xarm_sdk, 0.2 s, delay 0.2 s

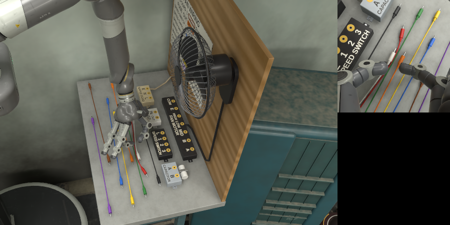R 520 -102 65, 4 -50 -87, -93 -33 15, 19, tips 0 -22 158, 30 123 159, 0 20 160, -30 123 159. Base. Camera 222 -960 1211, 30 61 -73, 93 -37 7
arm.set_servo_cartesian([520.3, -102.3, 65.1, 170.1, -28.5, -65.8])
arm.set_gripper_position(106)
arm.move_thumb(0.0, -22.4, 157.8)
arm.move_index(30.3, 122.9, 158.7)
arm.move_middle(0.0, 19.8, 160.0)
arm.move_ring(-30.3, 122.9, 158.7)
base.move(0.0, 0.0, 0.0)

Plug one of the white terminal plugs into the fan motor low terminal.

arm.set_servo_cartesian([515.3, -94.1, 47.9, 174.1, -24.7, -93.7])
arm.set_gripper_position(107)
arm.move_thumb(0.0, -22.8, 157.8)
arm.move_index(30.3, 125.5, 156.2)
arm.move_middle(0.0, 20.0, 160.2)
arm.move_ring(-30.3, 125.4, 156.2)
